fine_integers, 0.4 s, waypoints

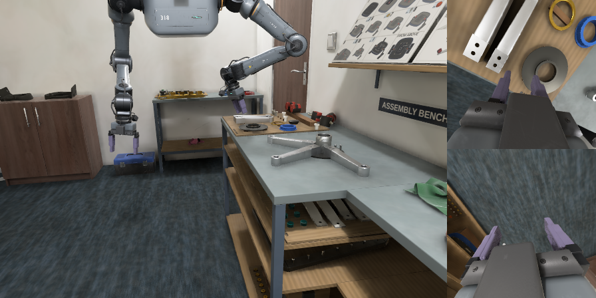R 172 -296 -10, 4 -11 -99, -21 -97 10, 94. L -58 282 93, 0 31 -95, 92 37 12, 45. Base. Camera 1425 -28 363, -94 13 -30, 15 99 -3
17169,-29603,-961,30141,-3115,725,9400,-5840,28180,9335,-16333,-24495,-3848,4479,0,0,0

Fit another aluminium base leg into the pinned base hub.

17143,-29496,-983,30154,-3116,729,9400,-17145,26464,10986,-19941,-19686,-4343,4479,-2,-8,0
